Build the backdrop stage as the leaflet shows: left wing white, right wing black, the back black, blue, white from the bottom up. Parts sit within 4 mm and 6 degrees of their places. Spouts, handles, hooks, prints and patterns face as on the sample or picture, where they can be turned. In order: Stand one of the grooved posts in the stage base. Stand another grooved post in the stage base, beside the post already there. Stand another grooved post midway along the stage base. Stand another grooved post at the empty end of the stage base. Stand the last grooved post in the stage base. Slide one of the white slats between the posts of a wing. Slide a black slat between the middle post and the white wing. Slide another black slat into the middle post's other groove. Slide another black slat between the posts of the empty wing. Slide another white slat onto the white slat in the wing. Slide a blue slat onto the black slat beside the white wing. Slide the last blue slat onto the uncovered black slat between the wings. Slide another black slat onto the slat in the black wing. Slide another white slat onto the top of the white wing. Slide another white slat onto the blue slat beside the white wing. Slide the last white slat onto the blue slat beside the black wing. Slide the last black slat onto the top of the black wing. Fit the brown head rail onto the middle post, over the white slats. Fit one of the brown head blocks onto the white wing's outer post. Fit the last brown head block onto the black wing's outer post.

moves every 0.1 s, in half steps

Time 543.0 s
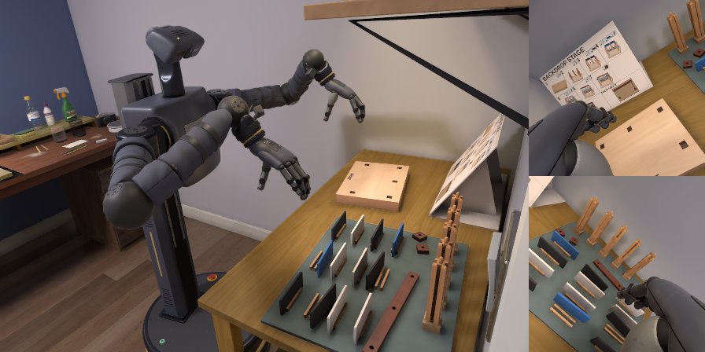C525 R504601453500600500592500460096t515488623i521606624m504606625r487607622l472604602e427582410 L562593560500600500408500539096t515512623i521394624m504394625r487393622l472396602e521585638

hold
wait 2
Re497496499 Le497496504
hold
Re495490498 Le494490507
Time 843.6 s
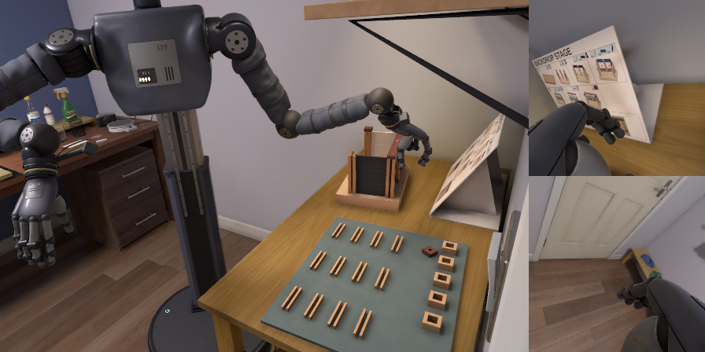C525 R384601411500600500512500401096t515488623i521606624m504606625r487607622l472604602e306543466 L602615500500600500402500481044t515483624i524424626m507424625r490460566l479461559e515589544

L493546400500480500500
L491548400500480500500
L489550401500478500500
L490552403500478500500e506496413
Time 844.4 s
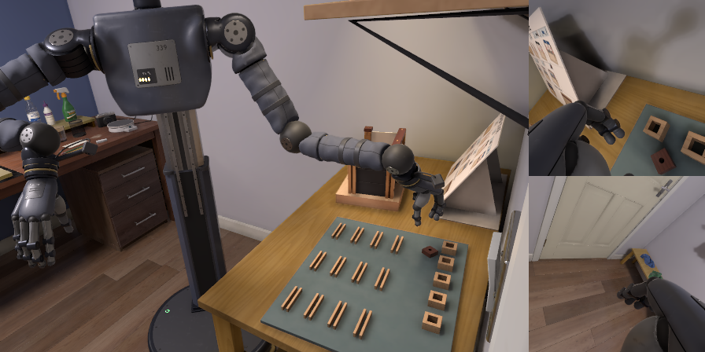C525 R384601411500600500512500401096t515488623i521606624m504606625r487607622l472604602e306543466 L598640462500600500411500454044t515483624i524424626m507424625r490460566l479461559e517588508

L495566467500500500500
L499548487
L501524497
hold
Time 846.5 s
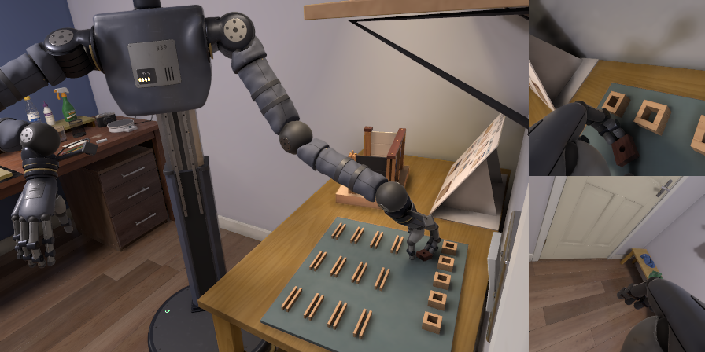C525 R384601411500600500512500401096t515488623i521606624m504606625r487607622l472604602e306543466 L594658454500600500409500458044t515483624i524424626m507424625r490460566l479461559e517585499

L504498500500500500500
hold
hold
L501502497501502497500t500496500i500505499m500504500
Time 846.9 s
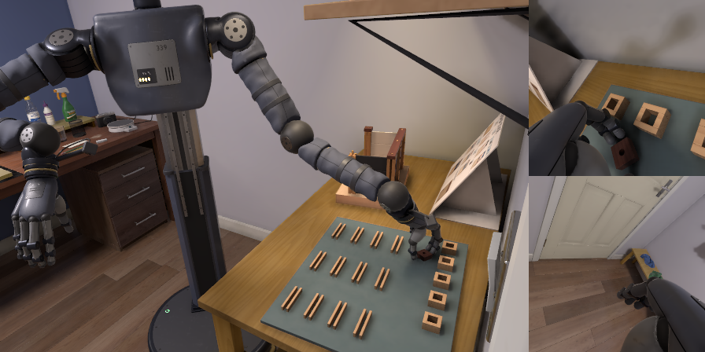C525 R384601411500600500512500401096t515488623i521606624m504606625r487607622l472604602e306543466 L594658454500600500409500458044t515483624i524424626m507424625r490460566l479461559e517585499

L504506494502504495500t500495500i500506499m500505500
Li500506500m500505500
Lt500496500i500504500m500505500
Lt501496500i500504500m500505500
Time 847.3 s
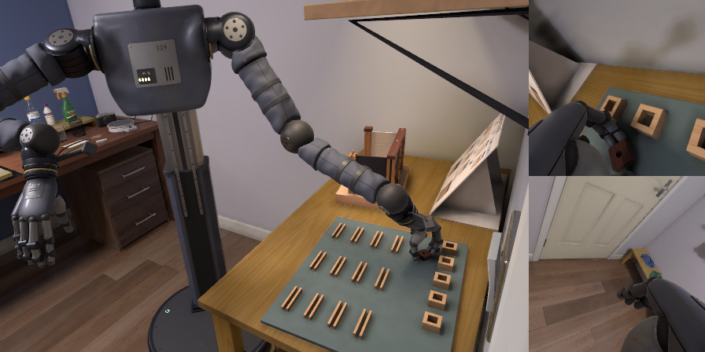C525 R384601411500600500512500401096t515488623i521606624m504606625r487607622l472604602e306543466 L595658453502600501409502460035t514480624i524430625m507429625r490460566l479461559e517584498

Lt501496500i500505500m500505500
Lt501495500i500504500m500505500
Lt501495500i500504500m500505500
L500502500502500499500t501494500i500505500m500505500
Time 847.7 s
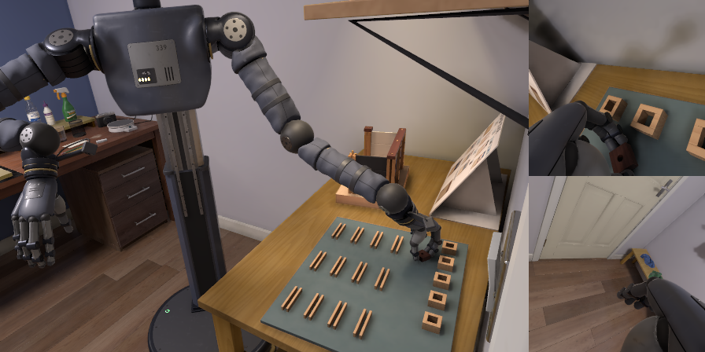C525 R384601411500600500512500401096t515488623i521606624m504606625r487607622l472604602e306543466 L595658453502600500409502460028t514478625i524435625m507435625r490460566l479461559e517584498

Lt501498500m500501500
Lt501495499i499501500m500502499
L501500502t501489498i499503499m499504498r500500499l500500499
L501484502t502483496i499505498m499507497r500500497l500500497
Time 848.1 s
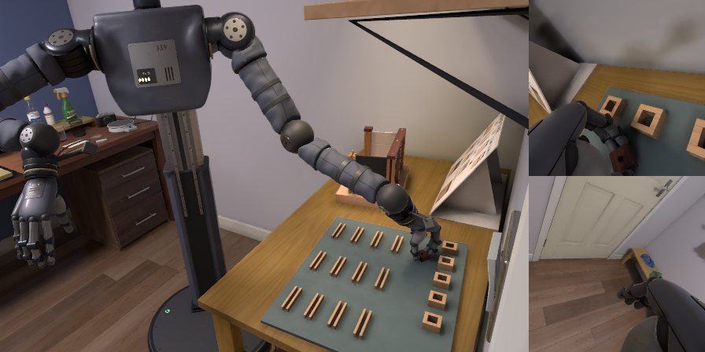C525 R384601411500600500512500401096t515488623i521606624m504606625r487607622l472604602e306543466 L595658454502600501409503460026t515477625i524437626m507437625r490460566l479461559e517584498

L499462503t502482496i499507498m499508497l501500497
L493436519t501482496i499509498m500509497r500500497
L488420536500502500500i499509497r500500497l501499498
L483424552500512500500t501483496l500500498
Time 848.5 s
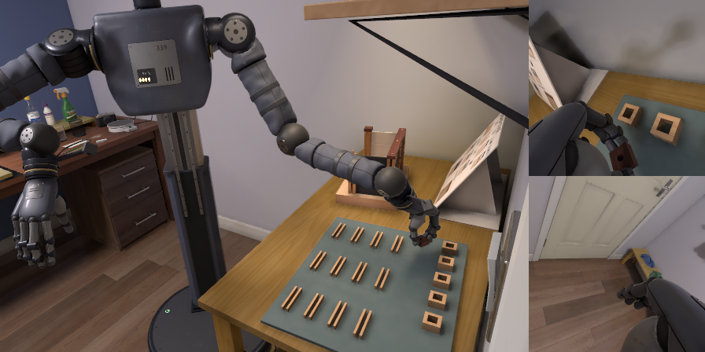C525 R384601411500600500512500401096t515488623i521606624m504606625r487607622l472604602e306543466 L594646457503600501408503460024t515476625i524437626m507437626r490460562l479460556e514589506

L480434562500522500500r500500497l500500498
L476444575500528500500r500500497l500500498
L473448588500530500500e479514616
L471450593501530502500r500499498l500499498
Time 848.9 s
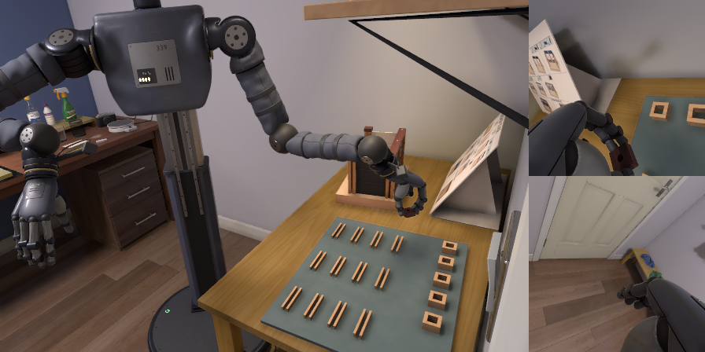C525 R384601411500600500512500401096t515488623i521606624m504606625r487607622l472604602e306543466 L589633473503600500402503478024t515476625i524437625m507437626r490460559l479460553e508594527

L469452594501528502500
L469454594500526500500
L469454594500526500500r499499499l500499499
L468456592500526500500e470470611
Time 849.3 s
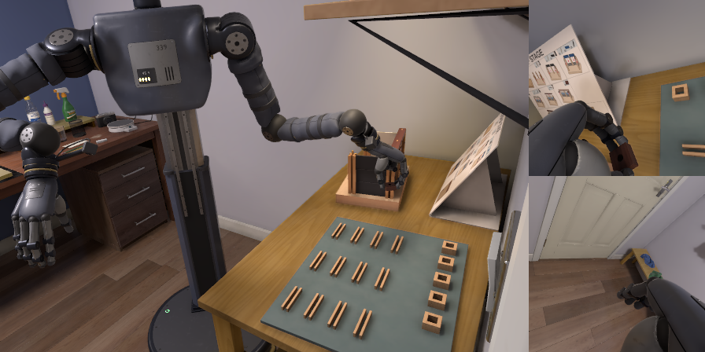C525 R384601411500600500512500401096t515488623i521606624m504606625r487607622l472604602e306543466 L582623494503600500400503499024t515476625i524437625m507437626r490459557l478459552e502592552

L468458592500528500500
L465460596501528502500r500499499e469440623
L465460596501528502500e472420628
L465460596499526503500e459412616
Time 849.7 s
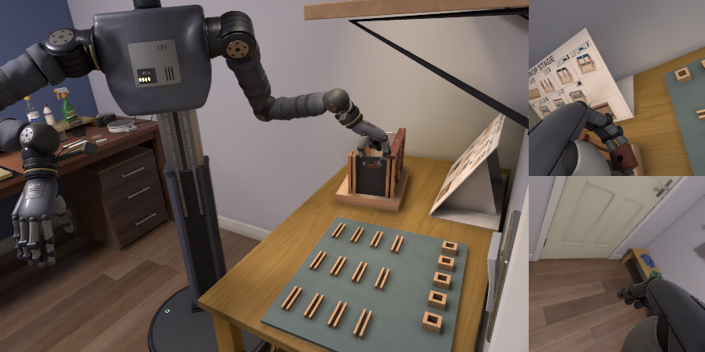C525 R384601411500600500512500401096t515488623i521606624m504606625r487607622l472604602e306543466 L575614514503600500402503520024t515476625i524437625m507437626r490458556l478458551e495579578

L464462594498526501500e442424589
L467466586500526500500e438430571
L471472575500526500500e442442551
L479482559500520500500e447468525
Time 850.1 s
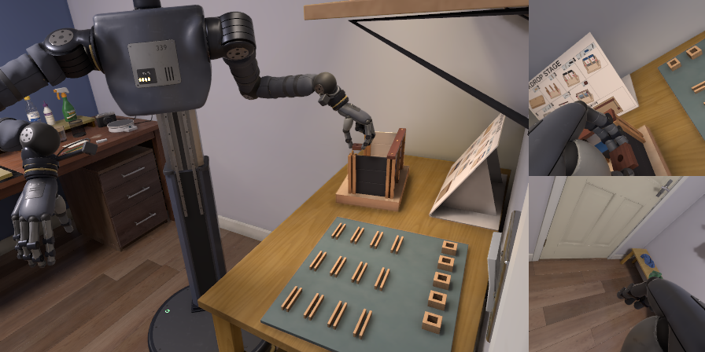C525 R384601411500600500512500401096t515488623i521606624m504606625r487607622l472604602e306543466 L568606533503600499408503539024t515476625i524437625m507437626r490458556l478458551e482564594

L484496545500510500500e456492505
L490514527501504502500e470504497
L495524513
L498518505
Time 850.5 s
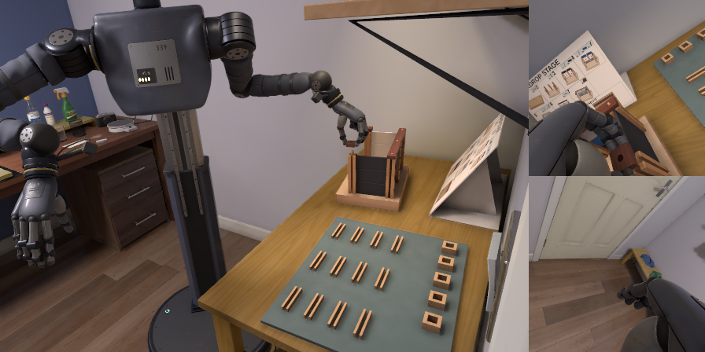C525 R384601411500600500512500401096t515488623i521606624m504606625r487607622l472604602e306543466 L565608540502600499410502544024t515476625i524437625m507437626r490458556l478458551e475563594

hold
hold
hold
L505506496498500501500
L510514493497500504500
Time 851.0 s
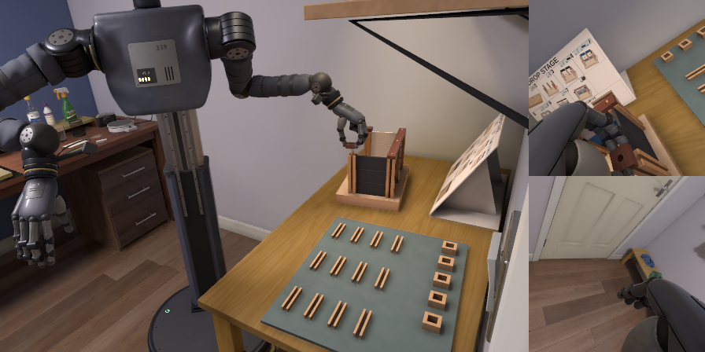C525 R384601411500600500512500401096t515488623i521606624m504606625r487607622l472604602e306543466 L565609540502600499410502543024t515476625i524437625m507437626r490458556l478458551e476564594

L509518496497498504500
L504516500
L503512505
L502506508
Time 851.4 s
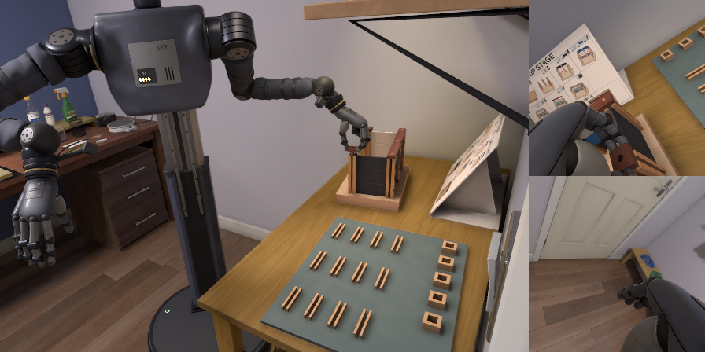C525 R384601411500600500512500401096t515488623i521606624m504606625r487607622l472604602e306543466 L567612539500600497410501543024t515476625i524437625m507437626r490458556l478458551e477565593

hold
hold
hold
Lt500491498i499504499m500504498
Lt500499500i500500501m500501500
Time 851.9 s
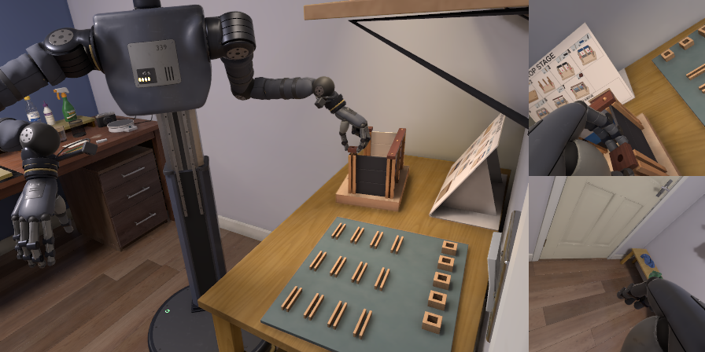C525 R384601411500600500512500401096t515488623i521606624m504606625r487607622l472604602e306543466 L567612540501600497410502543024t515476625i524437625m507437626r490458556l478458551e477565593

Lt500501500i500498500m500499500
Lt500503500i500497500m500497500
Lt500504500i500496500m500496500
Lt500504500i500494500m500492500r500501502l500501501
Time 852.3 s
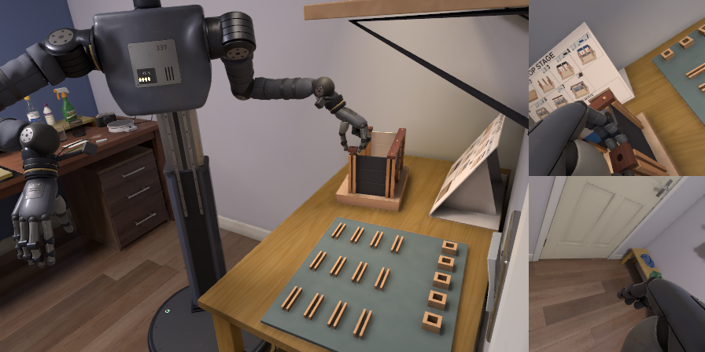C525 R384601411500600500512500401096t515488623i521606624m504606625r487607622l472604602e306543466 L567612540500600498410501543030t514479625i524434626m507434626r490458556l478458551e477565593

Lt501500500m500494500r500503503l500501503
Lt501498500r500501506l500501503
Lr500501504l501502506
Lt500498500m499500500r500500503l500500503
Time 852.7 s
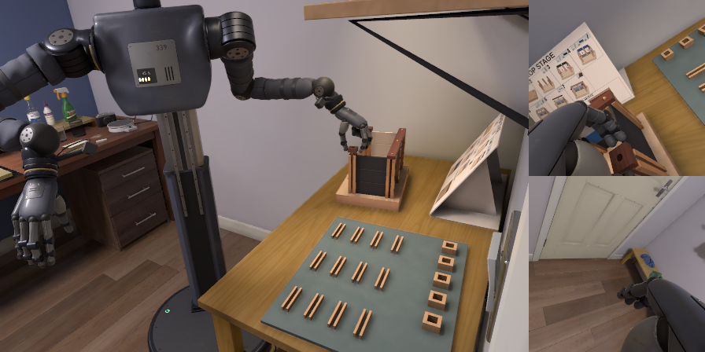C525 R384601411500600500512500401096t515488623i521606624m504606625r487607622l472604602e306543466 L567612540500600498410501543036t515479625i524429626m507428626r490460561l478460555e477565593

Lr500500502l500500503
L500496500r500500502l500500502
L500492500r500500502
L502490499r500500502
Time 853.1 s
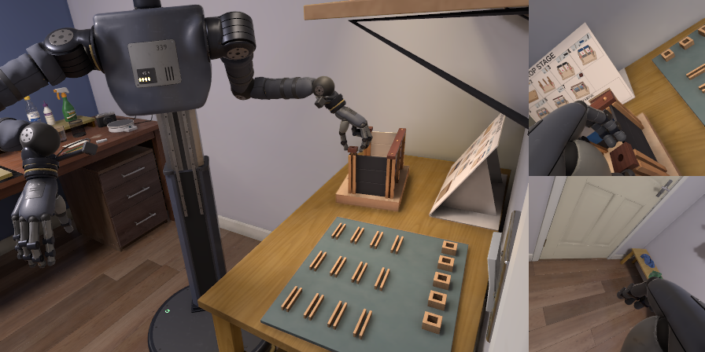C525 R384601411500600500512500401096t515488623i521606624m504606625r487607622l472604602e306543466 L567612540500600498410501543035t515478625i524429626m506428626r490460564l478461558e477565594

L497484499r500500502l501500501
L494478501503502501500e499498503
L494480501504502500500e498504496
L496490500e497506495
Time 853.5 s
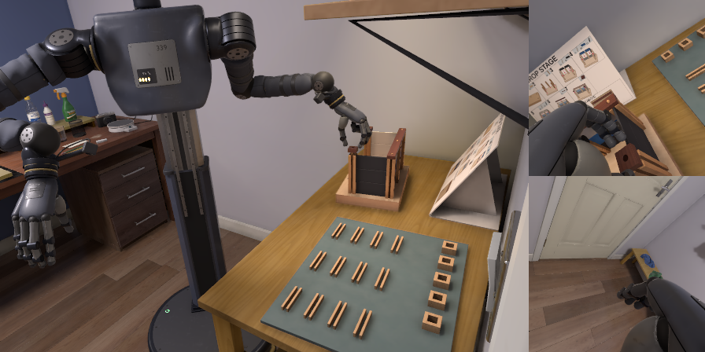C525 R384601411500600500512500401096t515488623i521606624m504606625r487607622l472604602e306543466 L566608540500600499410501544035t515478625i524429626m506428626r490460566l479461559e477564594

hold
L500500500
hold
Lt500490500i500509500m500509500
Lt500487500i500513500m500513500
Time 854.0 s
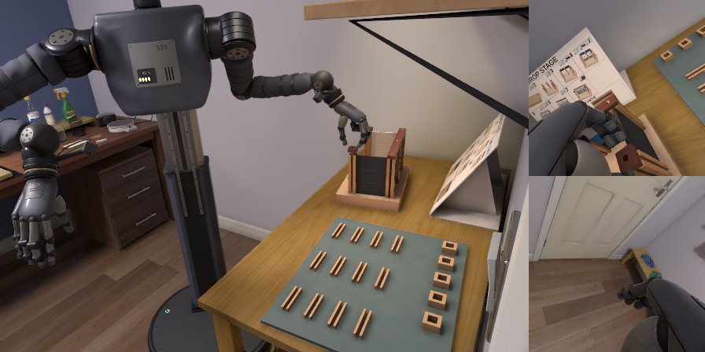C525 R384601411500600500512500401096t515488623i521606624m504606625r487607622l472604602e306543466 L566607540500600500410501544031t515476625i524431626m506430626r490460566l479461559e476565593

Lt500493500i500506500m500507500
Lt501491498i499505499m500505498r500500499l500500499
Lt500497500m500503500r500500501l500501500
Lt500492498i499505499m500505499r500500499
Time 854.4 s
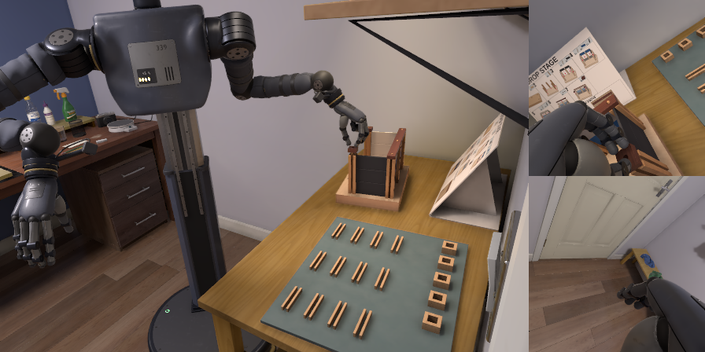C525 R384601411500600500512500401096t515488623i521606624m504606625r487607622l472604602e306543466 L566607540500600500410501544009t516465624i523440625m506440625r490460566l479461559e476565593

Lt501485494i499509497m500508496r500500498l500500498
Lt500501500i500500501m500501500r500499500l500500501
Lm500498501r500500501l500500501
hold
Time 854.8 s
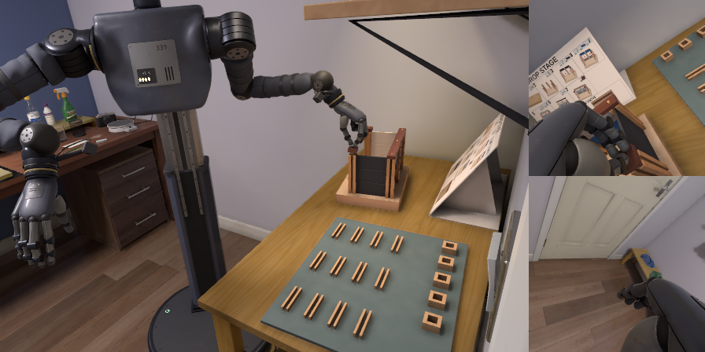C525 R384601411500600500512500401096t515488623i521606624m504606625r487607622l472604602e306543466 L566607540500600500410501544003t516461623i523443625m506443624r490460565l479461559e476565593

hold
hold
L500506500
L500514500501500502500
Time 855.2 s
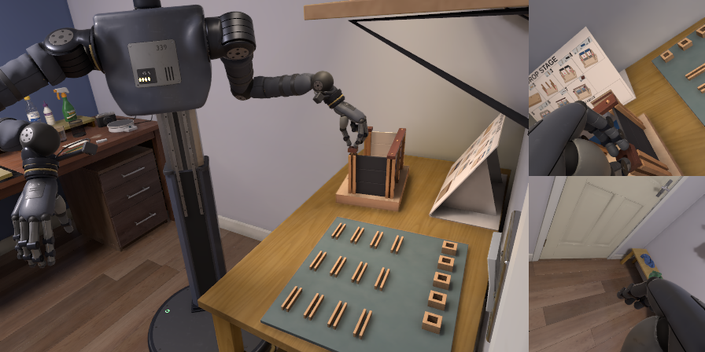C525 R384601411500600500512500401096t515488623i521606624m504606625r487607622l472604602e306543466 L566608540500600500410500544008t515464624i523442626m506442625r490460566l478461560e476565593

L501522502
L502526499
L500530500
L500530500i501500500m500499501
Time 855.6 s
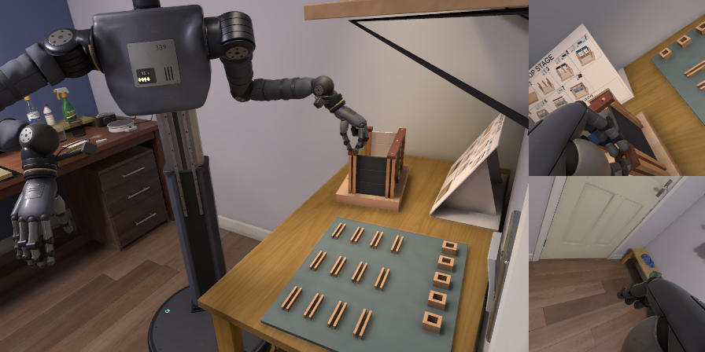C525 R384601411500600500512500401096t515488623i521606624m504606625r487607622l472604602e306543466 L566612540501600499410501544008t515466624i523443625m506442625r490460566l478461560e476566592

L499530503
Lt500498500i501497500
L497522504i501496501
L499512503m501497502
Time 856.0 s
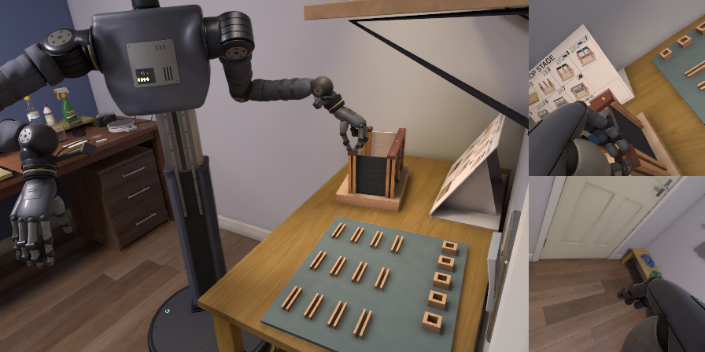C525 R384601411500600500512500401096t515488623i521606624m504606625r487607622l472604602e306543466 L566612540501600500410501544008t515466625i523443624m506442624r490460566l478461560e476567592

L499496503t499497500
L499480503i501496502
L500468500t500499500i500498501
L500464500t500501500i500501500m500501500e506496504
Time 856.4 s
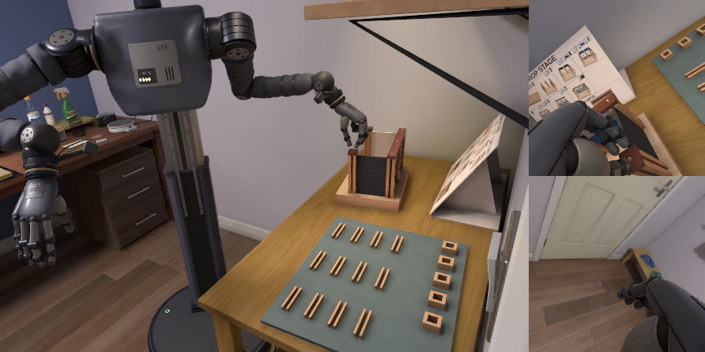C525 R384601411500600500512500401096t515488623i521606624m504606625r487607622l472604602e306543466 L566607540500600500410500544009t515464625i524439626m507440626r490460566l478461560e477565594

L500472500m499501499e503504496
Le500504496
L500498500
hold
